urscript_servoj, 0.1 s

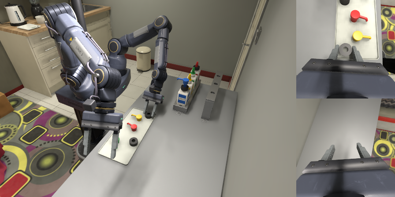R joints -9 21 -37 85 -44 49 69, 495 -538 265, 19 -59 -79, -95 -32 0, 72. L joints 2 59 27 103 -20 18 -59, 438 -87 28, 0 -61 -79, -100 0 0, 41. Torso joints 526. Base. Camera 766 -763 722, -35 71 -62, 90 44 0
servoj([-0.1578, 0.3736, -0.6430, 1.4805, -0.7717, 0.8475, 1.2055]) # right
rq_move(89) # right
servoj([0.0352, 1.0345, 0.4798, 1.7894, -0.3548, 0.3174, -1.0235]) # left
rq_move(159) # left
set_torso([0.526])
set_base([0.000, 0.000, 0.0000])

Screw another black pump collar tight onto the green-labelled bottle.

servoj([0.0450, 1.0381, 0.4857, 1.7912, -0.3569, 0.3117, -1.0306]) # left
rq_move(182) # left
set_base([0.000, 0.000, 0.0001])
